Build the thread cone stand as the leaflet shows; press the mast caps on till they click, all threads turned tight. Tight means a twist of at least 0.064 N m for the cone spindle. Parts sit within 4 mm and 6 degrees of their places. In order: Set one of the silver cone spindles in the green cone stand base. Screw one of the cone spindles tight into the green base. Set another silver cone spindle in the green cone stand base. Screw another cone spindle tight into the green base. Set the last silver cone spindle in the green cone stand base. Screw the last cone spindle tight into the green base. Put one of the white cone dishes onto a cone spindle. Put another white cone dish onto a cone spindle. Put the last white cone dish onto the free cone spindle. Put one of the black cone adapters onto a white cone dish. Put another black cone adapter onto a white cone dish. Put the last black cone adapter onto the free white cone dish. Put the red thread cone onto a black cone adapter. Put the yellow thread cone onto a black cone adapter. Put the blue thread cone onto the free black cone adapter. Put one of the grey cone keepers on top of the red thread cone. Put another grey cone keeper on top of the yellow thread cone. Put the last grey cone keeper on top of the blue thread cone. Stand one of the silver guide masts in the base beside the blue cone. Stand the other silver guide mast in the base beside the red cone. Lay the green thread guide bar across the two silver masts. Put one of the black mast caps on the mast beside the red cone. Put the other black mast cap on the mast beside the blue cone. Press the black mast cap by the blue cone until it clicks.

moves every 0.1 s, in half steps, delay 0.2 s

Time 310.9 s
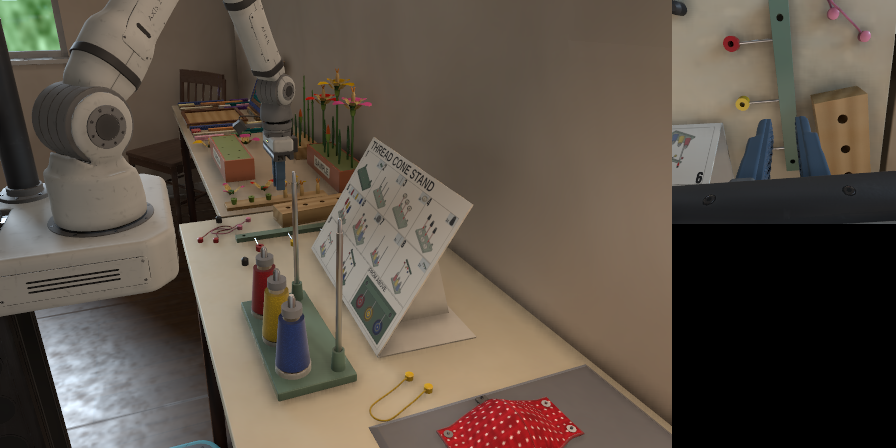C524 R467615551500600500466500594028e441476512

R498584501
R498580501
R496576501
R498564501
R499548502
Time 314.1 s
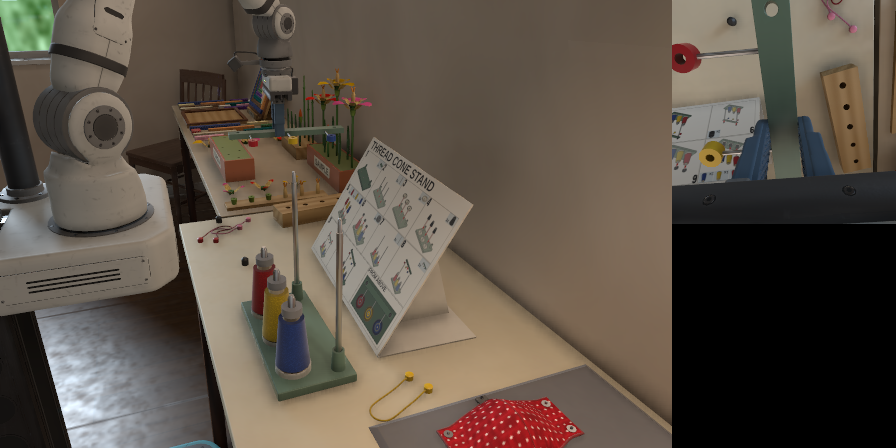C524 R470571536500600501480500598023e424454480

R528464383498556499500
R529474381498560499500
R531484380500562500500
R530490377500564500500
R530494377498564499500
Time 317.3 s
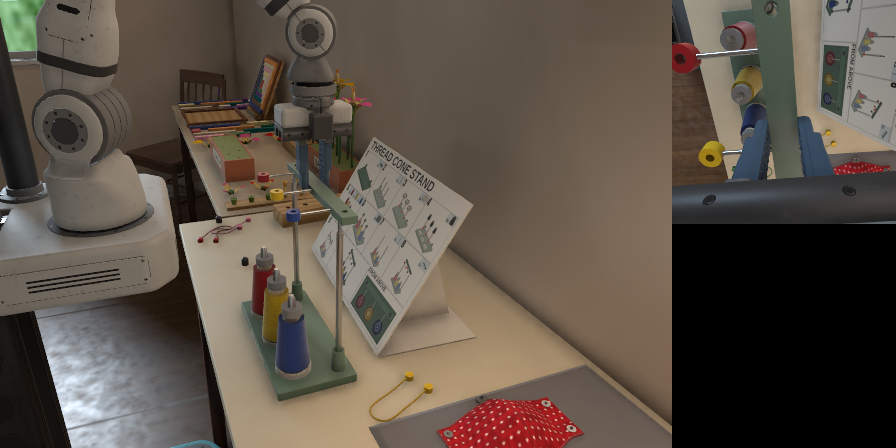C524 R492573449500600499593500537023e425451453

hold
hold
hold
hold
R500486500
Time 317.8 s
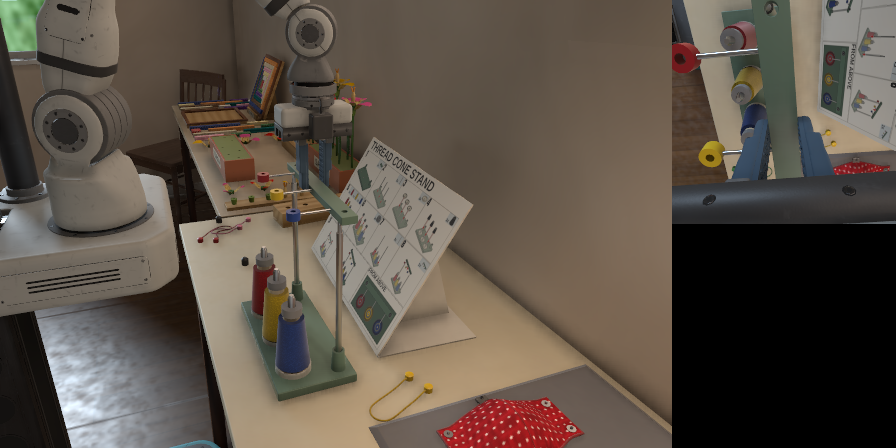C524 R492573449500600499593500537023e425451453

R500474500
R500476500
hold
hold
hold
R493510502
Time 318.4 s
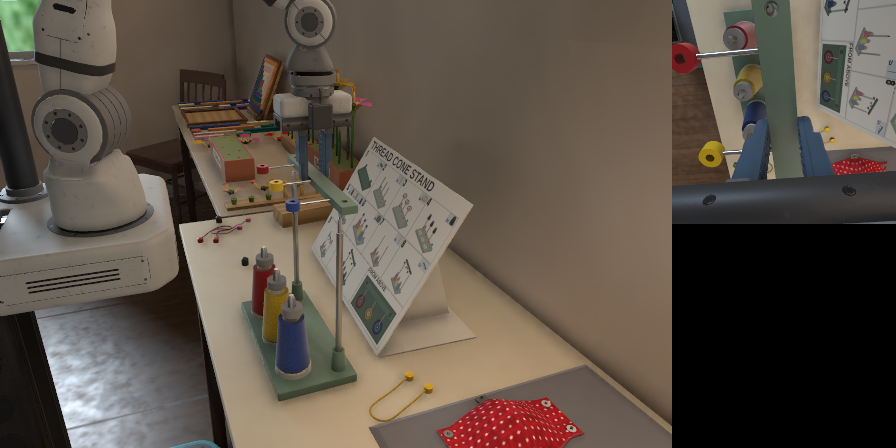C524 R492569449500600499593500537023e422450453

R488520505
R491518503
hold
hold
hold
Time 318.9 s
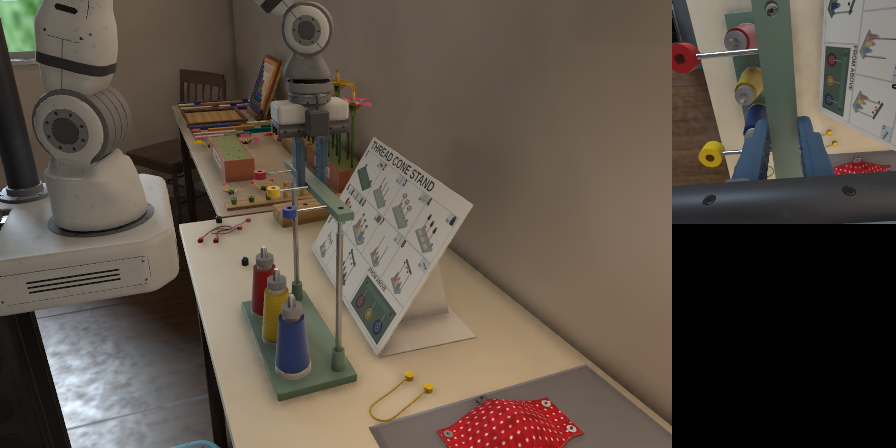C524 R491572449500600499593500537023e423450453

R500502500
R500506500
R500510500
R499512502
R499512502
R498510499
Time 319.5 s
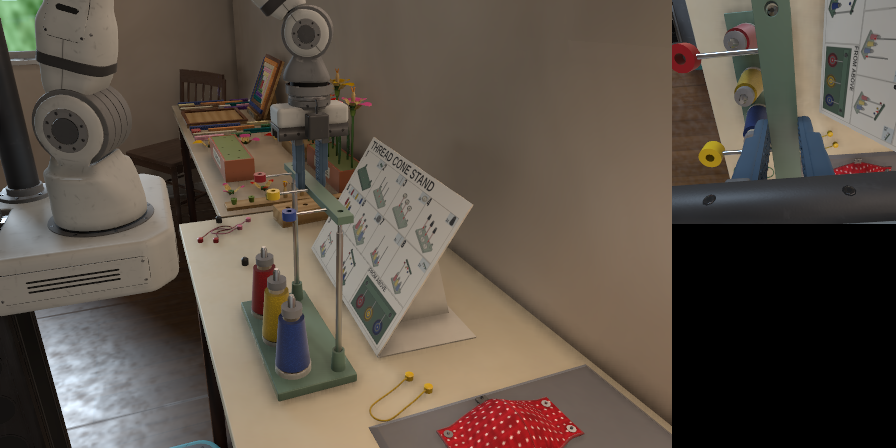C524 R491574449500600499593500537023e424451453

R500510500
R500512500
R500512500
R500512500
R500510500
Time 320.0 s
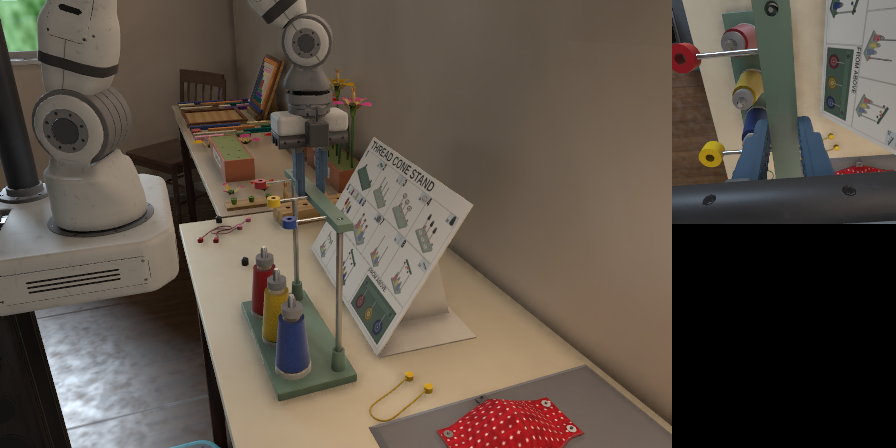C524 R491577450500600499593500537023e427451453

R500508500
hold
R500500500
hold
hold
hold
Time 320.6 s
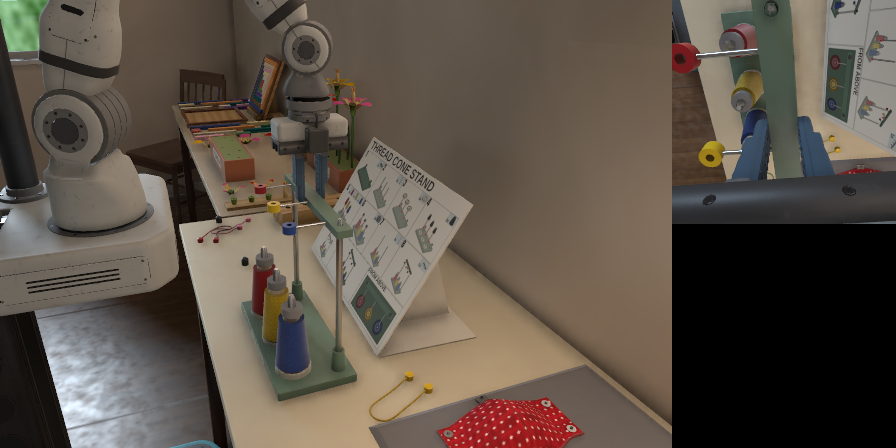C524 R491578450500600499593500537023e428452453

hold
hold
R500500500500500500513
hold
hold
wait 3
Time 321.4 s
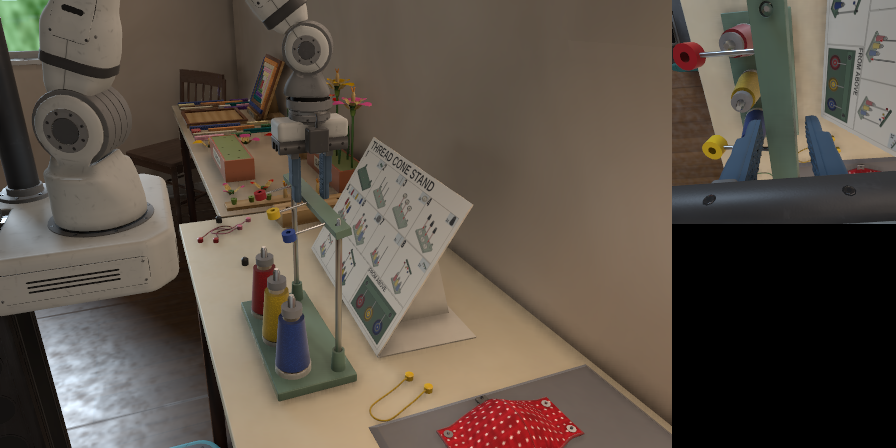C524 R491578450500600499593500537036e428452453

R501482498
R500466500
R497450510
R492446527500504500496
R482456561500508500500
R470472595500512500500
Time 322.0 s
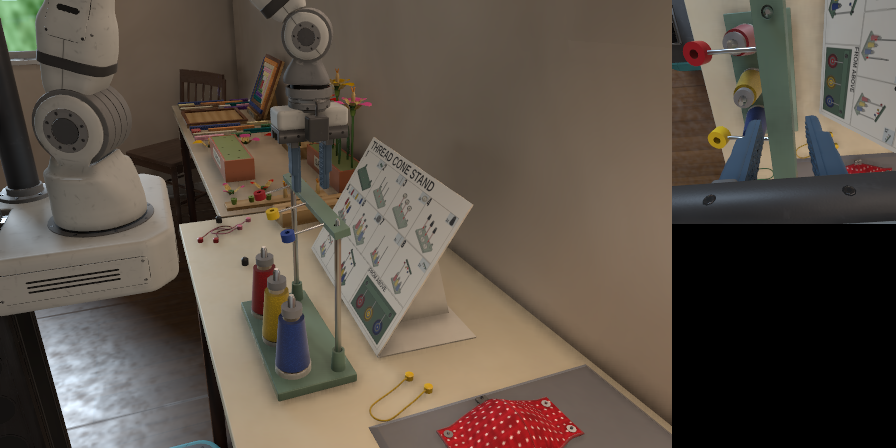C524 R491571451500600499593500537036e420450454

R459490617500514500500
R454502622499516502500
R450512621501518502500
R448518620502520501500
R444524619502522501500
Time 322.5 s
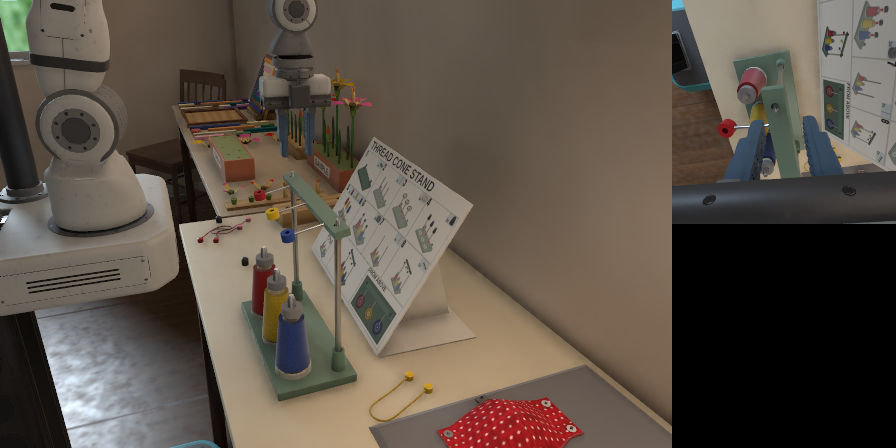C524 R481567479500600498597500524032e413449457

R443528617502524501500
R441534614504526501500
R439536613504526501500
R438540611502526501500
R436542610502526501500
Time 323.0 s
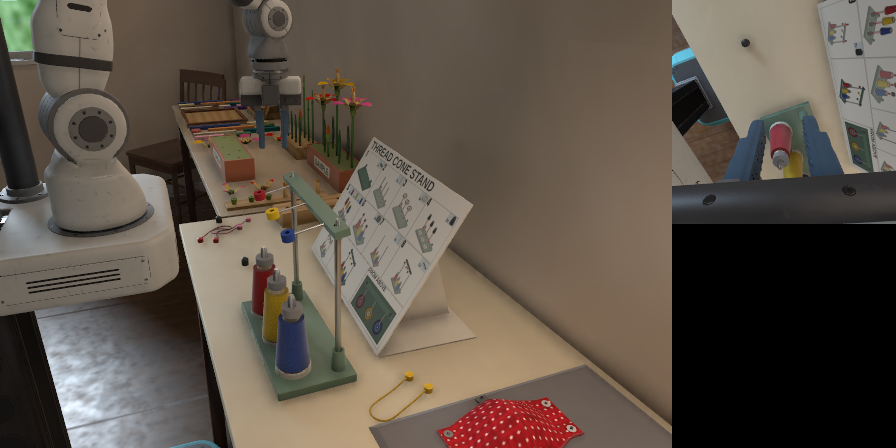C524 R468573506500600499600500506032e416450466

R435548608502526501500
R433550605502526501500
R432554603502526501500
R431558600502526501500
R430566596502524501500
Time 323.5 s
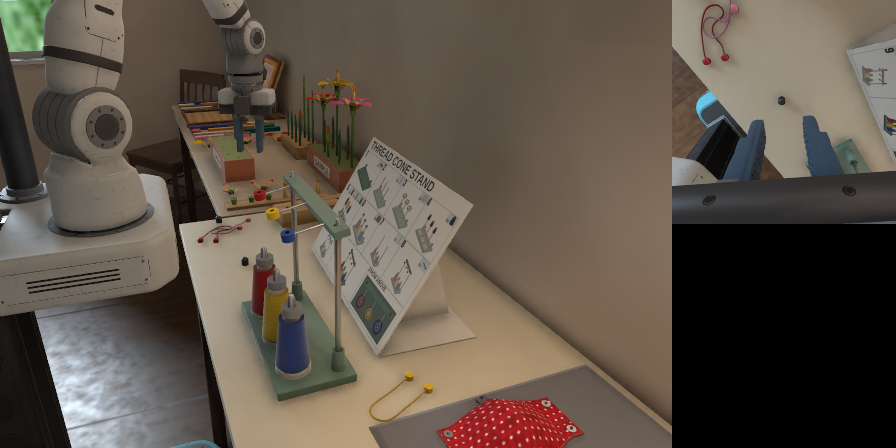C524 R452584533500600499599499483032e420455485

R430572594502524501500
R432578590502522501500
R434584583502522501500
R439596574502520501500
R444604563502518501500
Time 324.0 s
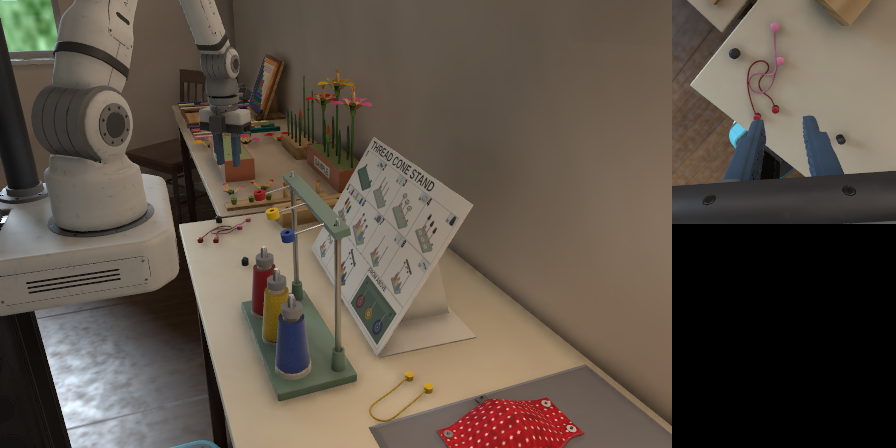C524 R434602557501600499593499463032e418467510

R457606546502514501500
R472598531502512501500
R485574514502508501500
R494548507
R498524499502502501500
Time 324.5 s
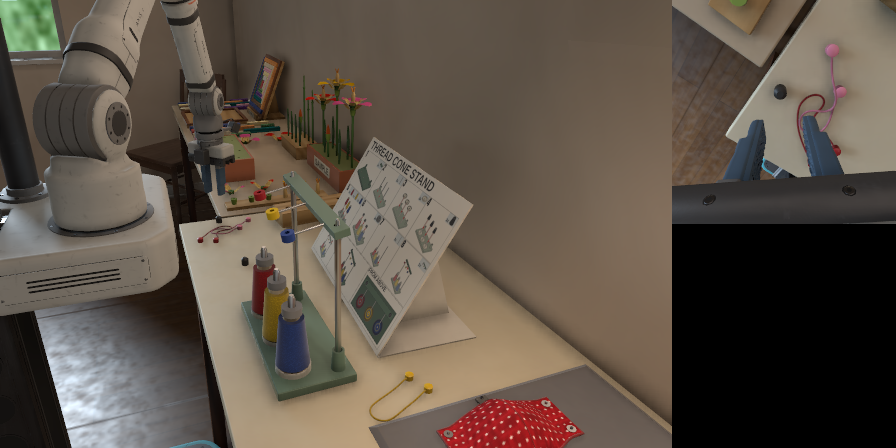C524 R423626569500600499587499451032e416485530

hold
hold
R500498500
hold
hold
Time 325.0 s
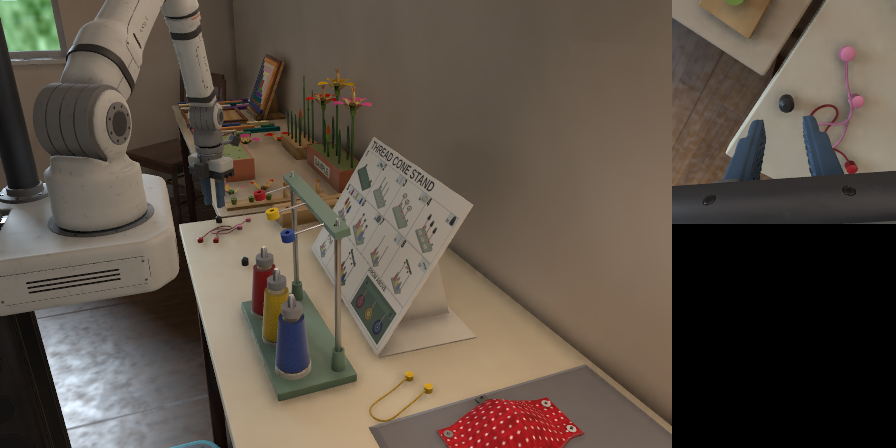C524 R423631570500600500587500450032e416487532

R505524506
R510546509
R508556507
R503546503
R500526500
R500510500
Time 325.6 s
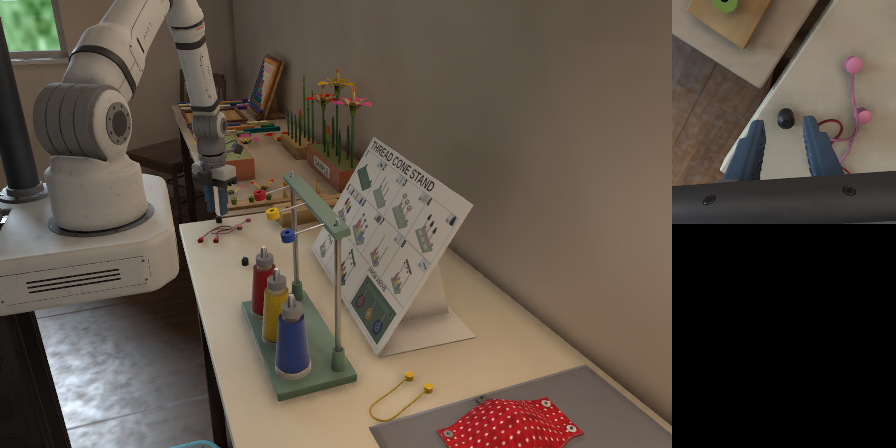C524 R424640571500600500587500450032e418495537

hold
R501500498500500500476
hold
hold
hold
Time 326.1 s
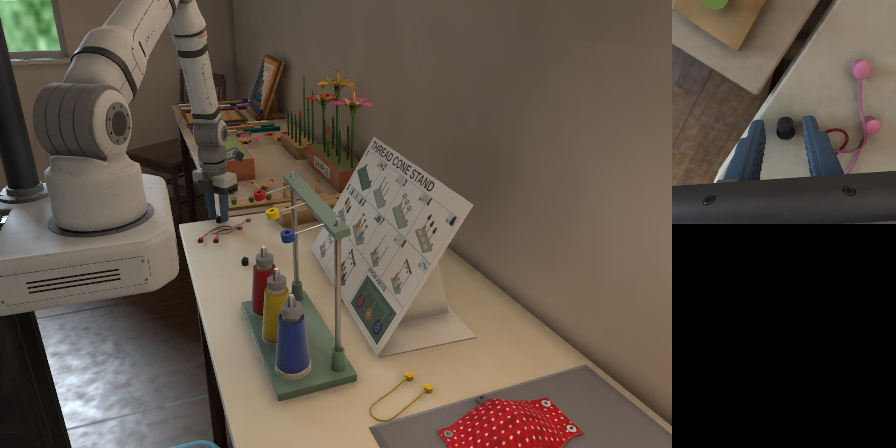C524 R424641571500600500587500450030e418496538

hold
hold
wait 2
R500482500
R501460498500502500500
R504426493500506500500
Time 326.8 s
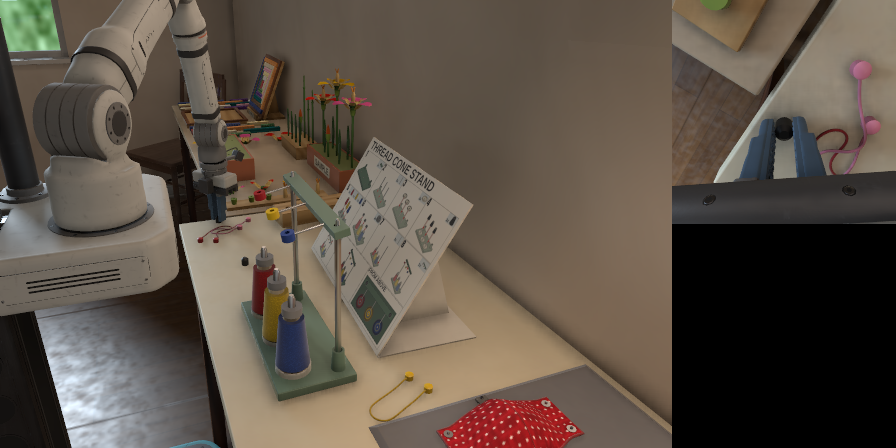C524 R424641571500600500587500450015e418495537

R509400484500508500500
R520384468500512500500
R529382452499514502500
R537388438498516501500
R542396429498518499500
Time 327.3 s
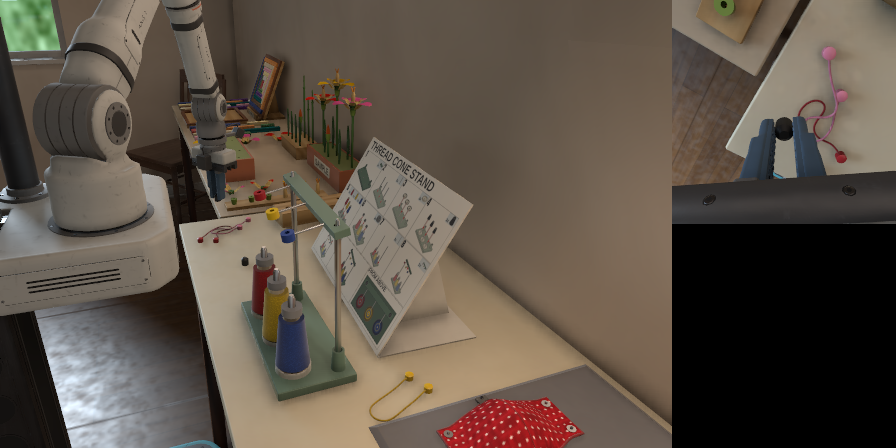C524 R427619566500600501583500444015e418476521

R547406420498520499500
R551412413498520499500
R554420408498520499500
R557424406498522499500
R558430402500522500500
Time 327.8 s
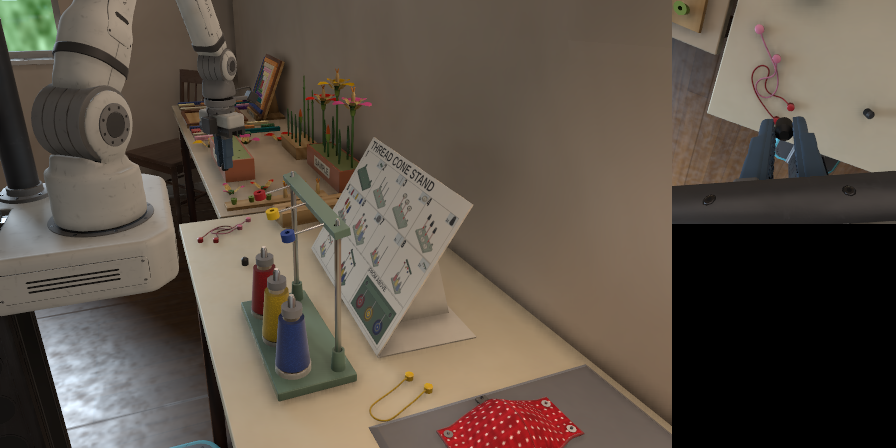C524 R438594547500600500573501431015e419458494

R559434399498522499500
R562440397498522499500
R564442396498522499500
R565448394498522499500
R565452392499520498500
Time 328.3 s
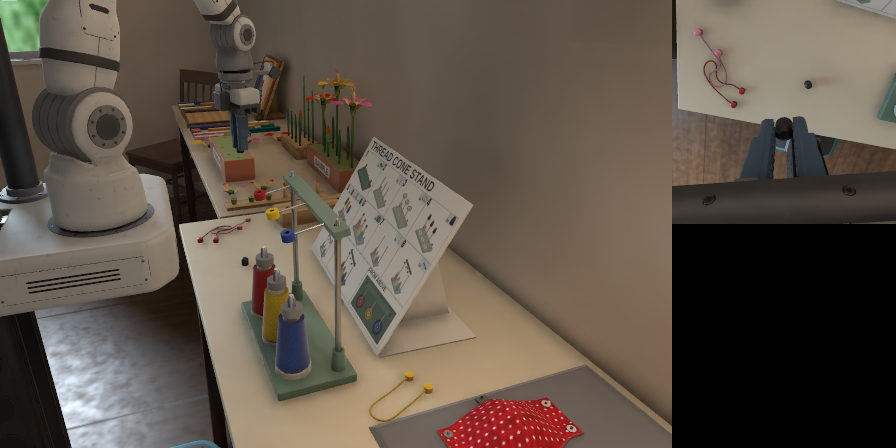C524 R453577521499600501558501419015e414450468

R565456392499520498500
R568460391498518499500
R568466389498518499500
R568474389496516499500
R564486396496512499500
